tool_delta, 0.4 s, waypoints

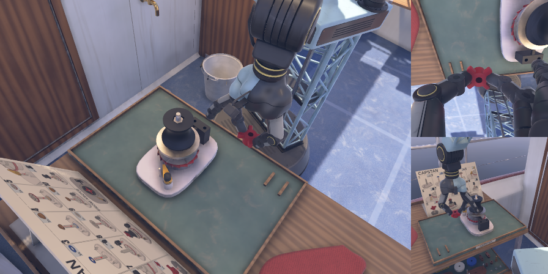R 135 501 403, 0 100 0, -66 0 75, 23, tips 0 -25 175, 30 98 175, 0 21 177, -30 100 174. Camera 699, 5 79 61, 100 -7 0

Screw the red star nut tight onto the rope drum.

R520527459500500464485t500516494i500497502m500474489r500500500
